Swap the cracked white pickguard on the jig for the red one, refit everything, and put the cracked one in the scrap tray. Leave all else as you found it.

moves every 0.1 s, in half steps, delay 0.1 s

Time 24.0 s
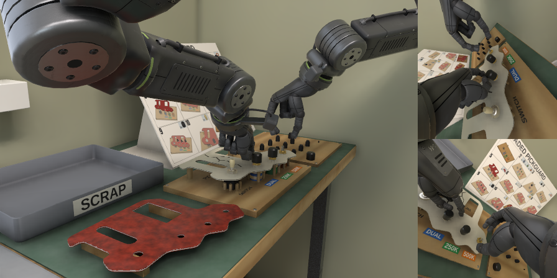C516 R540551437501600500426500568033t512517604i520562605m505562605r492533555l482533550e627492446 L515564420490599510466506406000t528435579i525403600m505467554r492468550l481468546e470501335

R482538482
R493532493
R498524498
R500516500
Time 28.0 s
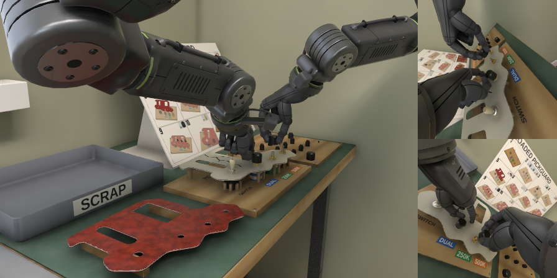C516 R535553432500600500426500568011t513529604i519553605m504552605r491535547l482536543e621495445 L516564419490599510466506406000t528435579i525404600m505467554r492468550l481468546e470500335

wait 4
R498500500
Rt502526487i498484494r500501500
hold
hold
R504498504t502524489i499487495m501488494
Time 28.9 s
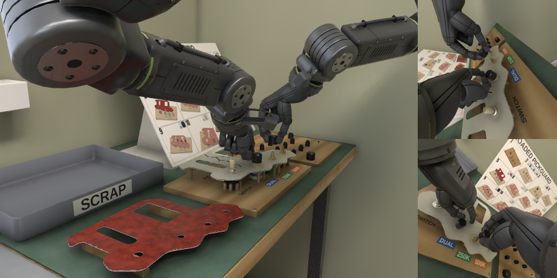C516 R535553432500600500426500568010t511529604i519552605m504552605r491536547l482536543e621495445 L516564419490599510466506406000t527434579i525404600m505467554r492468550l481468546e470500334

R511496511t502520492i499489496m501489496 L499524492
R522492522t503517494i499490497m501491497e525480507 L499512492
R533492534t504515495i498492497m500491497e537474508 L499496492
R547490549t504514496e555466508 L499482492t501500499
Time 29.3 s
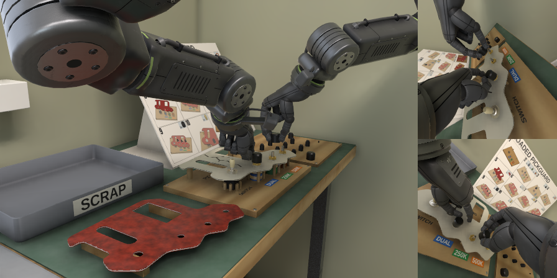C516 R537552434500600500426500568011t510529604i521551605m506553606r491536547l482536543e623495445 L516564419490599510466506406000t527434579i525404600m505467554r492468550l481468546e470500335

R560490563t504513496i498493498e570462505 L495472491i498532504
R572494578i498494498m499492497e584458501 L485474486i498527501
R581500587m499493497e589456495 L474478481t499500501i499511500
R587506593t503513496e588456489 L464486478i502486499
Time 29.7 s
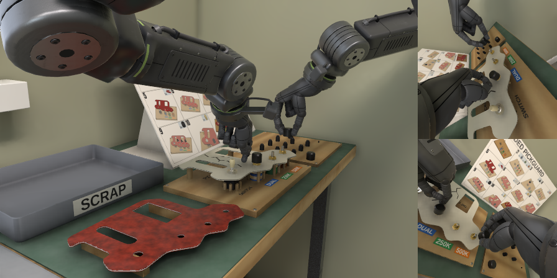C516 R546551444500600500426500568012t511528604i520552605m505552606r491536547l482536543e633489446 L514560418488599506466501406000t529436580i523433605m505467554r492468550l481468546e469498335

R589514594m500494497e580458486 L459496474t499498499i502477498
R589528592t503512496 L460508476i502479497
R583540587 L466516480i500488497
R573554576 L477524486
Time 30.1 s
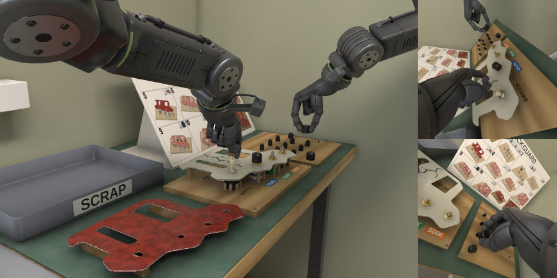C516 R559554459500600500426500568012t512527604i520552605m505552605r491536547l482536543e646483445 L508559415487599505466500406000t527434579i525411603m505467554r492468550l481468546e466495331

R560562563 L487526489i499498499
R542564543 L495528491
R526560523 L497528492
R511548509 L497532492
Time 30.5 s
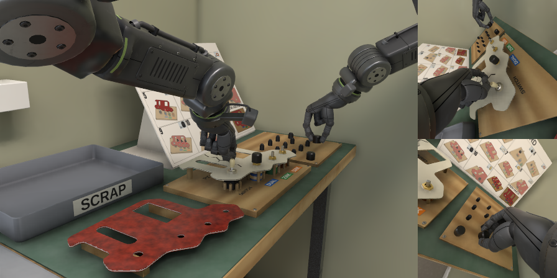C516 R567562468500600500426500568012t513527604i520552605m505552605r491536547l482536543e650482443 L506562414487599505466500406000t527434579i524407602m505467554r492468550l481468546e466495329

R504538504 L497534494i500502501
R500526502 L498532496
R500516502t501509498i499495499m500496499 Lt501502502i501505502
Rt500503499i500498499m500499499
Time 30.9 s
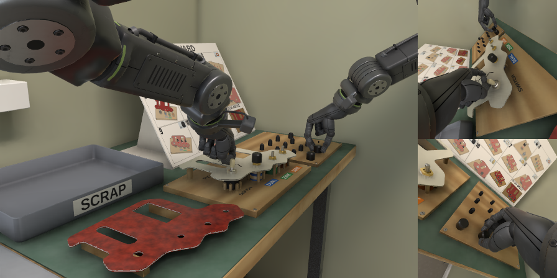C516 R569569469500600500426500568012t513527604i520552605m505552605r491536547l482536543e649485442 L506564413489599508466504406000t527433578i523399598m505467554r492468550l481468546e466496327

R502504502t500499500i500501500m500501500 Li502510504
Rt500499500i500501500m500501500 Li502512506
Rt500499500i500502500m500502500 Lt500501501i502515507
Rt500498500i500503500m500502500 L502520498i502516507
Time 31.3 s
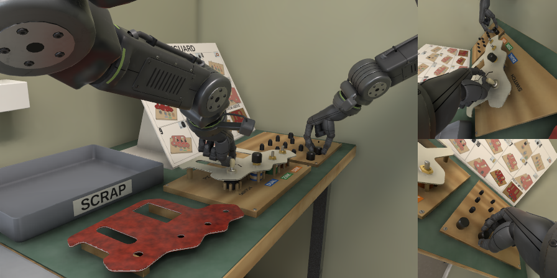C516 R569569469500600500426500568015t513525605i520553605m505553605r491536547l482536543e649486442 L506565413489599509466505406000t528435579i524397597m505467554r492468550l481468546e466497327

Rt500494500i500506500m500506500r500499501l500499501 Li502517507
Rt500493500i500506500m500506500r500499504l500498504 Li502518507
Rr500499503l500499503 Li502519507
Rr500499505l501499504 Li502520507
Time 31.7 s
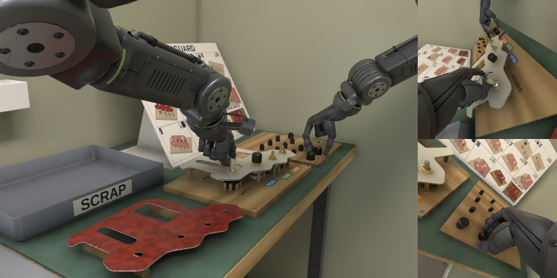C516 R569569469500600500426500568026t512520605i520559605m505559605r491535549l481534544e649486442 L506564413490599510466505406000t527435580i524398597m505467554r492468550l481468546e466497327

Rr500499504l501499503 Li502521508
Rr500499504 Lt500500499i502523508
Rr500500502l500499502 L500522496i501524508
Lt500499499
Rr500500501l500500501 Li501526508
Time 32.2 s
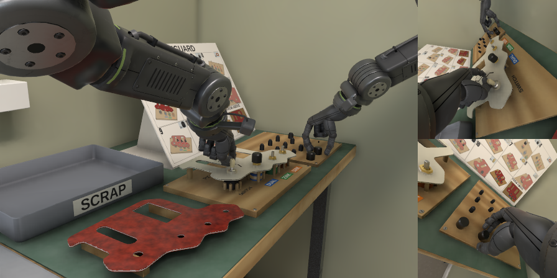C516 R569569469500600500426500568030t512518605i520561605m505560605r492534555l482532549e649486442 L506564413490599510466506406000t527435580i524400598m505467554r492468550l481468546e466497327

Li501527508
Li501528508
Li501529508
Lt500499499i501530507
R498498500t500499500i500501500m500502500 Li500531507
R498490500
R498480500i500501500 Li500532507
R498464498 Lt501499499i500533507
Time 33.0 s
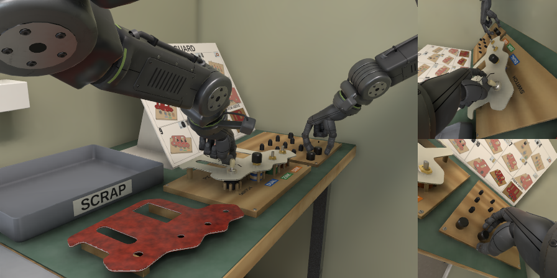C516 R569569469500600500426500568032t512517605i520562605m505562605r492534555l482533550e649486442 L506564414490599510466506406000t527435580i524402599m505467554r492468550l481468546e466497327

R495450493
R480436478
R462430458 Li499534506
R438434435e478492514
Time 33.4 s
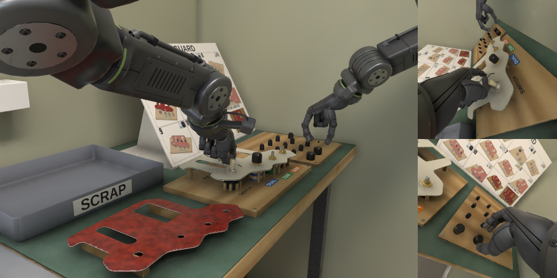C516 R568563469500600501427500568032t512517605i520562605m505562605r492534555l482533550e650483442 L506564414490599510466506406000t528434579i525402599m505467554r492468550l481468546e466497327

R420442415e456504520 Lt500499499
R409456404
R402466395
R401476393
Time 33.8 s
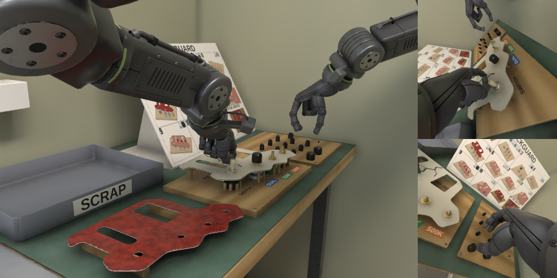C516 R556553455500600500427500568032t512517605i520562605m505562605r492534555l482533550e646483445 L506564414490599510466507406000t528434579i525403600m505467554r492468550l481468546e466497327

R399484391
R399492391e387548504
R401498391e380548498
R406506398e382546490
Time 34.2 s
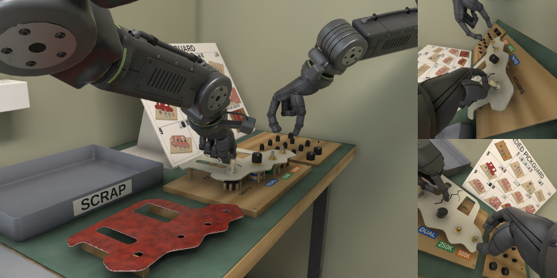C516 R542550441500600500427500568032t512517605i520562605m505562605r492534555l482533550e631490446 L506564414490599510466507406000t528434579i525404600m505467554r492468550l481468546e466497327

R415512409e393544483
R433522429e416540479 Li499532506
R453530449e440534478
R473534469e468526483
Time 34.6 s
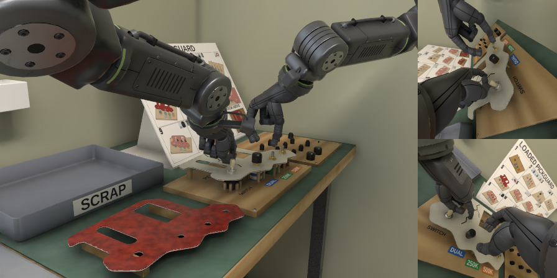C516 R528552425501600500427500568032t512517605i520562605m505562605r492534555l482533550e614497444 L506564414490599510466507406000t528434579i525403600m505467554r492468550l481468546e466497327

R488534485e485520486
R496528496e495512491
R500520500 Lt500501500
hold
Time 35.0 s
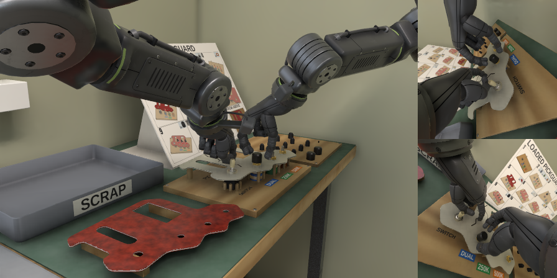C516 R526557423501600500427500568032t512517605i520562605m505562605r492534555l482533550e609500442 L506564414490599510466507406000t528434579i525403600m505467554r492468550l481468546e466497327

R500506500
Lt500500501
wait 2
R500502502t500502500
R502504502t501509498i500496499m500496499r500500499
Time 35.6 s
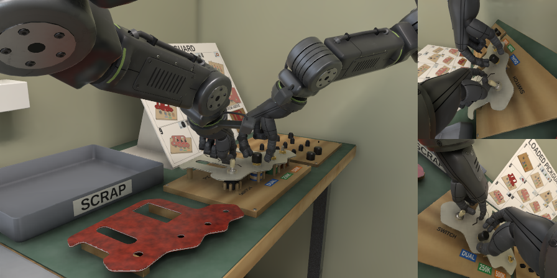C516 R526558423500600500426500568032t512517605i520562605m505562605r492534555l482533550e609501442 L506564414490599510466506406000t527434580i525404600m505467554r492468550l481468546e466497327

R502506504t500503500i500498500m500498500r500501500
R502506502t501506499i500497500m500497499r500501500 Li499531506
Rt501514496i499493499m500493498r500500498l501500498
Rt500502500i500499500m500499500r500499500l501500500
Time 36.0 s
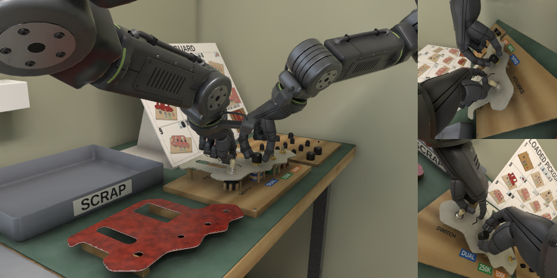C516 R526559423500600500426500568023t513524604i520559605m505559604r492534555l482533550e610501441 L506564414490599510466506406000t527434580i525404600m505467554r492468550l481468546e466497327

Rt499494501
Rt499494502m500498502r500500501l500500501 Li498531506
Rt500496501
Rm500495500 Lt500500499
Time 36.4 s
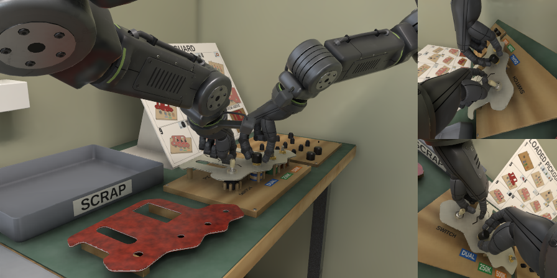C516 R526559423500600500426500568023t512522604i520558605m505556605r492533555l482533550e610501441 L506564414490599510466506406000t527434580i525404600m505467554r492468550l481468546e466497327

Rm500494500
Rm500494500
Rt501511497i499496499m500495497r500500499
Rt502522493i499491498m500491495r500500498l500500498
Rt503528488i498487496m500487492r500500497l501500498
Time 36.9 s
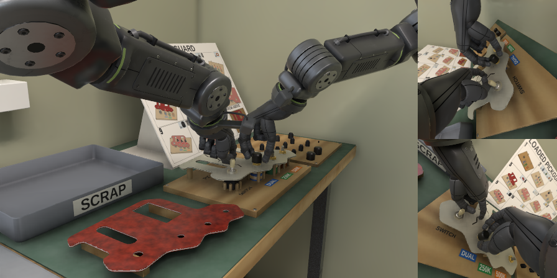C516 R526559423500600500426500568019t513523604i520557605m505552606r492534555l482533550e610501441 L506564414490599510466507406000t527434579i525404600m505467554r492468550l481468546e466497327

Rt502521492i499491497m500489494l501500498
Rt501515494i499494498m499489495r500500498l501500498 Lt501500501
R498496500t501515495r500500498
R498494500r500500498l500500498
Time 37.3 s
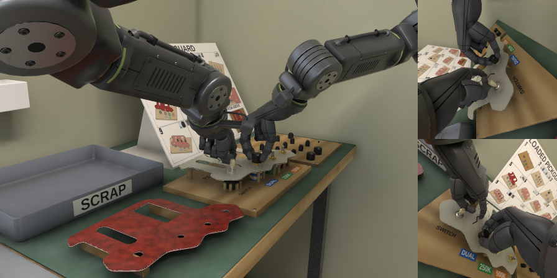C516 R526559423500600500426500568012t514528603i519554604m505552605r492534552l483533547e610501441 L506564414490599510466507406000t527434579i525404600m505467554r492468550l481468546e466497327

R500490500r500500498l500500498
R500488500t501517493i500493498r500500498
R500484500t502520492i499491498m501489495r500500498l500501498
R498482500t502523490i499489497m501488494r500501498
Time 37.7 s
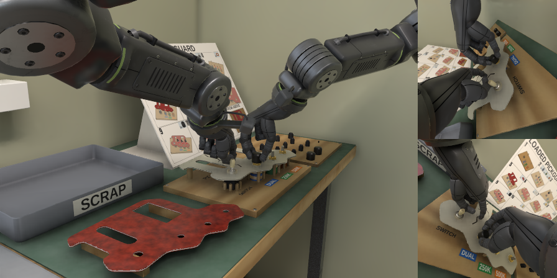C516 R526559423501600500426500568012t513528603i519554604m504551605r492533550l482533545e610501441 L506564414490599510466507406000t528434580i525404600m505467554r492468550l481468546e466497327

R498480500t502524489m500486493
R498486498l500501499 Lt500500499
R500488500r500501499 Li498530506
R500486500t501515494i498493497m500490495
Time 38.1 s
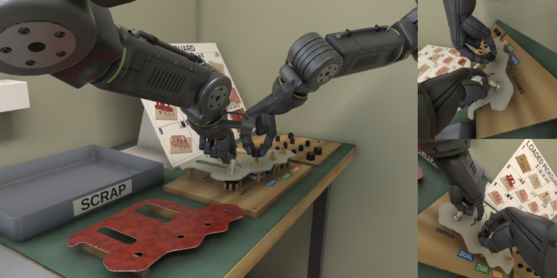C516 R526556423500600500426500568011t513529603i520554605m505551605r492534548l482534543e610500442 L506564414490599510466506406000t528434580i525404600m505467554r492468550l481468546e466497327

R502484502t501514495i498493498l500501499
R500482500r499501499
R500486500
R500490500
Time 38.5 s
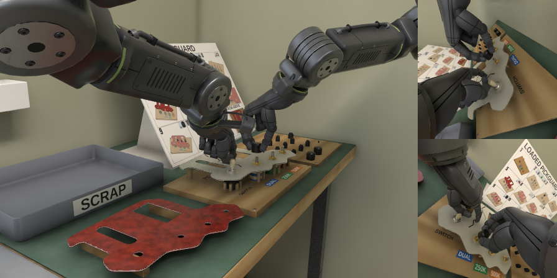C516 R526554423500600500426500568012t513528603i520554605m505551605r492535547l482535542e610499443 L506564414490599510466507406000t527434579i525404600m505467554r492468550l481468546e466497327

hold
hold
hold
Lt500501501
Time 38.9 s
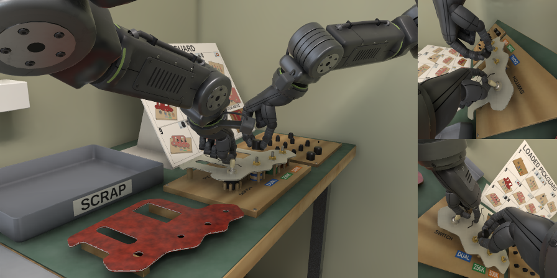C516 R526553423500600500426500568012t513528603i519554605m505551605r491536547l482535542e610499443 L506564414490599510466507406000t527434579i525404600m505467554r492468550l481468546e466497327

hold
R504500504t501512496i499495498m499493497
R509498511t501510497i499496499m499495498
R516496520t500508498i500497499m500495498 L499518492
R527494531t500507498 L499504492
R539494546t500506498i500497499m500496498e551476515 L499490492
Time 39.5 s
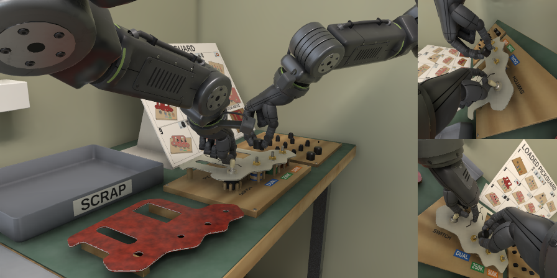C516 R527552424500600500426500568012t513528604i519554605m505551605r491536547l482535542e611498443 L506564414490599510466506406000t527435579i525404600m505467554r492468550l481468546e466497327

R554492562i499498499e568466519 L499476492t501500500
R569492575m500497499e587458517 L493472491i498527504
R581492587t500505499e599454512 L485476488t500499500i498521502
R589494596i500498500e606450507 L471478489i499507501
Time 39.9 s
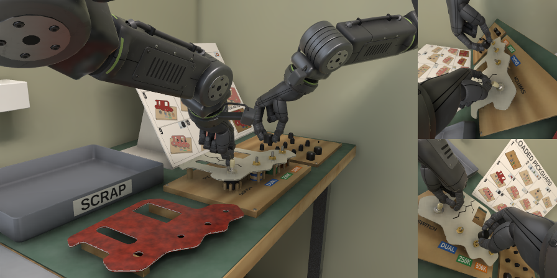C516 R534552433500600500426500568013t513527604i520554604m505551605r491536547l482535542e620494446 L506561413488599507466502406000t528435580i523428606m505467554r492468550l481468546e465495327

R594498600e602448501 L457486484i501487499
R594502604t500507498m500496498 L450494483i501484498
R594506604t500508497i499497499m500495498 L450504483i501486497
R594512604t500509497 L457510486i500491498
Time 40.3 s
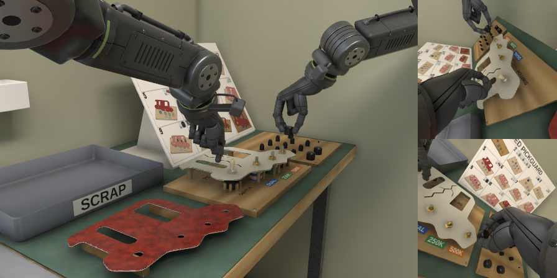C516 R547551448500600500426500568013t513527604i520554605m505552605r491536547l482535542e636487446 L500558411487599505466500406000t528435580i524421606m505467554r492468550l481468546e463491325

R594518604i499495499m500494498 L465516488i500491497
R592524602 L477520492
R590532600 L487524493
R585542593 L493526493e502504502
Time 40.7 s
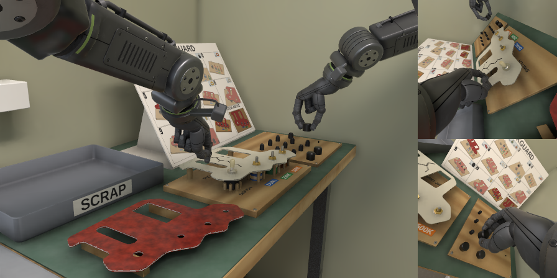C516 R561554464500600500426500568012t513528603i520554605m505551605r491536547l482535542e649481444 L494560409487599505466500406000t528434580i524409602m505467554r492468550l481468546e462490322

R574552580 L497528494
R558558562 L499528492
R538560542e490514501 L499532492
R521554526e486516503 L499534494
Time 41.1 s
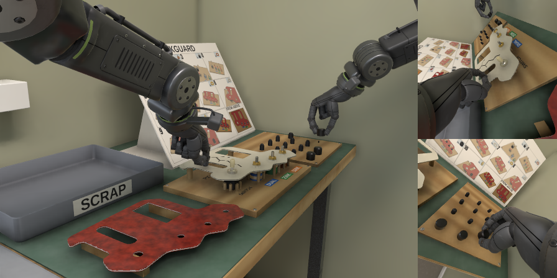C516 R573561477500600500426500568012t513528603i520554605m505551605r491536547l482535542e653480442 L493563408488599506466502406000t528434580i523405601m505467554r492468550l481468546e462490322

R509544513e486514503 Li502506503
R505532507t500507499i500496499m500495499 L498526498
R502520502t500505499i500497499m500496499 Li502511505
R500512502t500503499i500499499m500498499 Li502512506
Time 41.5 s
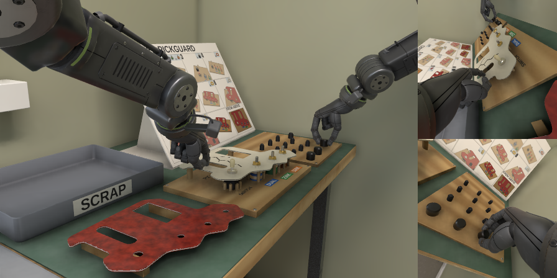C516 R576567481500600500426500568012t513527603i520554605m505551605r491536547l482535542e651482442 L493564408489599509466504406000t528434580i523399598m505467554r492468550l481468546e462491321

Rt500501499i499500500m500500499 Li502513506
Rt500500499i499501500m500501499 Li503514506
Rt500499500i500502501m500502500 Li503512505
Rt500498500i500503500m500503500 Li504513505
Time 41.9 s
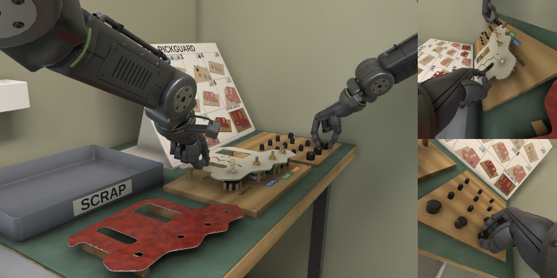C516 R576569481500600500426500568014t513526604i520554605m505552605r491536547l482535542e650483442 L493564408489599509466505406000t528434580i523399598m505467554r492468550l481468546e462491320

Rt500498500i500503500m500503500 Li503516506
Rt500494500i500505500m500507500r500500501l500499503 Li503518507
Ri500503500r500499505 Li502520507
Rt500496501r500499504l501498505 Li502521507
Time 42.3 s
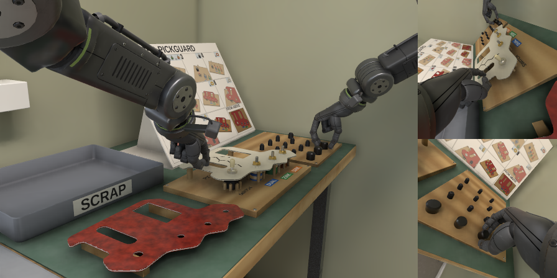C516 R576569481500600500426500568022t513523604i520558605m505556605r491536547l482535543e650483442 L493564408489599510466505406000t528434580i524400599m505467554r492468550l481468546e462491320

Rt500498501r500499506l500499502 Li502520506
Rl501498503 Li502520506
Rt500499500r500499504 Li502522507
Rr500500502l501499502 Li501523507
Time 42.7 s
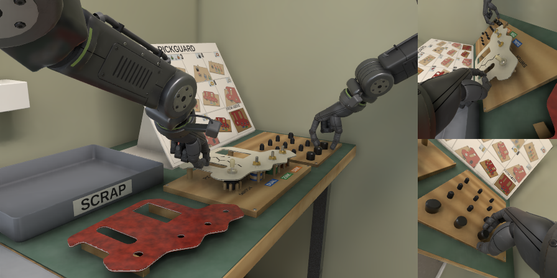C516 R576570481500600500426500568029t513519605i520560605m505560605r491534553l482533547e650483442 L493564409489599510466506406000t528434580i524402599m505467554r492468550l481468546e462491321

Li501524507
Li501523506
Rl500501501 Li501524506
hold
R498496498 Li501524506
R498486498 Li501524506
R498476498 Li501525506
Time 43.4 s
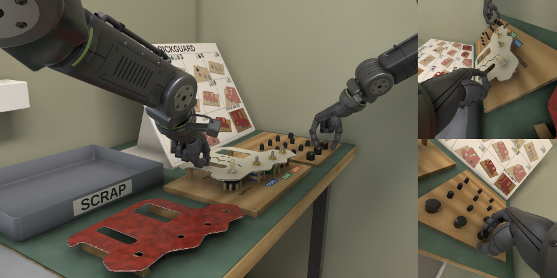C516 R576570481500600500426500568029t513518604i520560605m505560605r491534555l482533550e650483442 L493564409490599510466506406000t528434580i524404600m505467554r492468550l481468546e462491321

R498466498
R498464498 Li501526506
R498464500
R500472500 Li500527506
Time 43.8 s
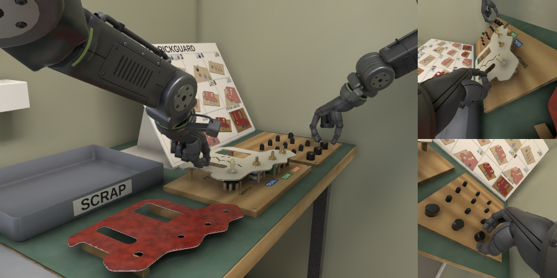C516 R576566481500600500427500568030t513518604i520560605m505560605r491534555l482533550e652481442 L493564409490599510466506406000t528434580i525404600m505467554r492468550l481468546e462491321

hold
R498490498 Li500528506
hold
Li500529506
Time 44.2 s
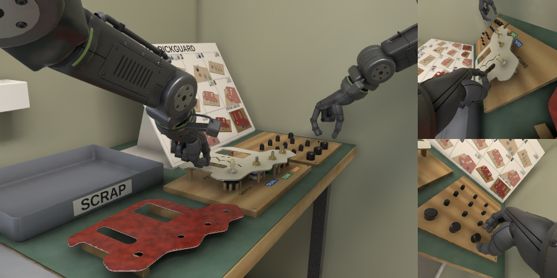C516 R576562481500600500427500568030t513518604i520560605m505560605r491534555l482533550e653479442 L493564409490599510466506406000t528434580i525404600m505467554r492468550l481468546e463491321

hold
Li499530506
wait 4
Rt500499500i500502501
Rt500493501i499509502m499492495
Rt500483501i497519501m499479481
Rt500476500i494524499m500479468
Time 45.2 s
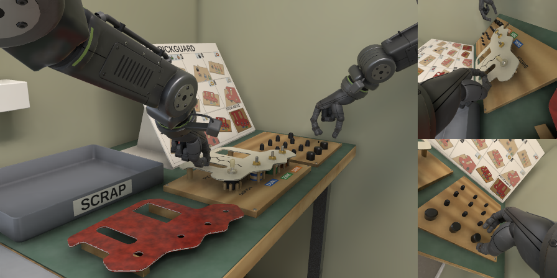C516 R576562481500600500426500568032t512516605i519563606m505558604r491534555l482533550e653479442 L493564409489599510466506406000t528434580i525405601m505467554r492468550l481468546e463491321

Rt500479498i495519497m500487468
Ri496510497m501496480
Rm501498491
Rt500498499m501499495
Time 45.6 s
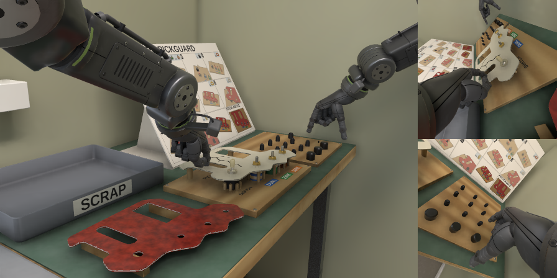C516 R576562481500600500426500568057t512493604i514587605m505537570r491534555l482533550e653479442 L493564409489599510466506406000t528434580i525405601m505467554r492468550l481468546e463491321

Ri500501500m500500496
hold
hold
R496490498t500508501i499490500
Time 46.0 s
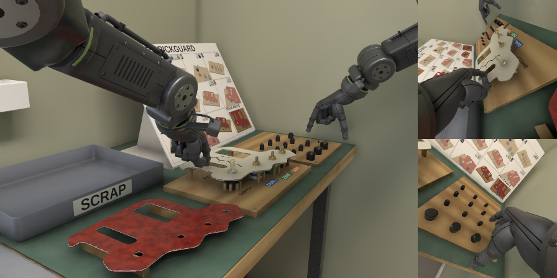C516 R576562481500600500426500568060t512490603i513590604m505536563r491534555l482533550e653479442 L493564409489599510466506406000t528434580i525405601m505467554r492468550l481468546e463491321

R496480498t501512497i500488497
R493464493t500516490i500489494
R485456486t500513487i500490487
R464456464500500502500t500510490i500489490
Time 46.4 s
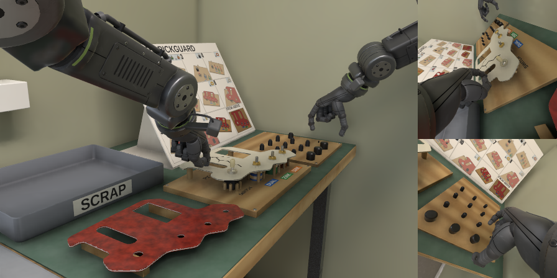C516 R576560481500600500426500568041t513502600i513576601m505537562r491534555l482533550e654478442 L493564409490599510466506406000t528434580i525405601m505467554r492468550l481468546e463491321

R442464440502500502500t501511495i501490494
R420476415t501510499i501490499
R408482400502500502500t501510500i501492500e456526516
R401486393502500502500t500501499i500498499e442534518
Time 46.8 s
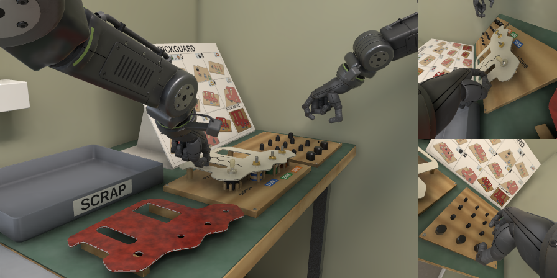C516 R569554474500600501426499568021t514516591i513563592m505537562r491534555l482533550e653478442 L493564409489599510466506406000t528434580i525405601m505467554r492468550l481468546e463491321

R397490389502500502500t499496500i500498500e430540519
R395492387502500502500t500498500i501496500e418546518
R395496387502500502500t500502500e408552513
R395498387502500502500t501504500e399556508 Li499529506
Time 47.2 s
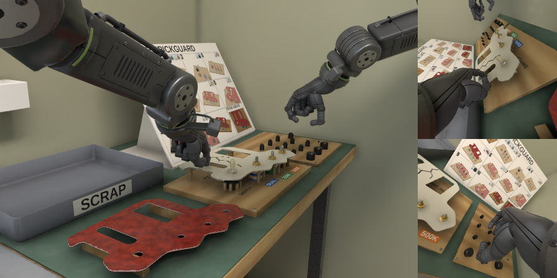C516 R554552457499600502427498568018t513517591i514558592m505537562r491534555l482533550e643484445 L493564409490599510466506406000t528434580i525405601m505467554r492468550l481468546e462491321

R395500389502500502500t501505500e391558501
R395502387502500504500t500502499i500498499e384556494
R395504387t500501500i499500500e379556485 Li499530506
R395506389502500502500i500499500e374554477
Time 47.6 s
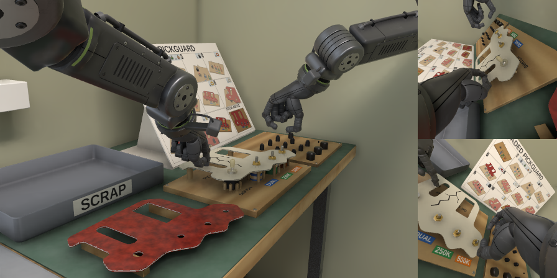C516 R538552440498600503427496568011t514522591i515555591m505537562r491534555l482533550e627492446 L493564409490599510466506406000t528434580i525405601m505467554r492468550l481468546e462491321

R397508389502500502500t500503499i500497499m500500499r500500499l500500499e373552467
R402512395502500502500t500501500i500501500m500500501r500499500l501500500e380548459
R413516405502500502500m500500501r500500501e392542455
R431524425502500502500r500500501l500500501e418534457
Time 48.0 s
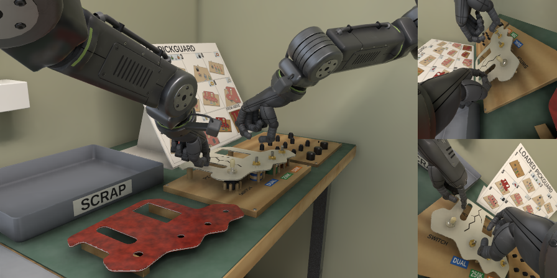C516 R524553425496600504427495568009t514523590i515554591m505536562r491534555l482533550e608500442 L493564409490599510466506406000t528434580i525405601m505467554r492468550l481468546e462491321

R451530445
R471534467502500502500
R486534484 Li498531505
R494528495
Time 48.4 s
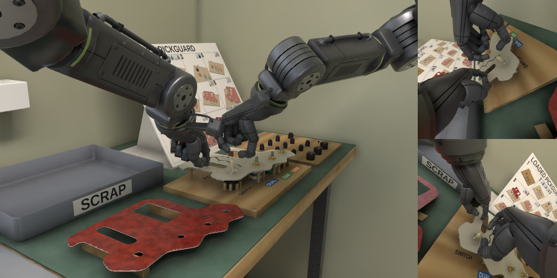C516 R513557413496600505427494568011t514523591i515556591m505536563r491534556l482533550e597505436 L493564409490599510466506406000t528434580i525405601m505467554r492468550l481468546e462491321

R498522498
Li498532505
hold
R500502500
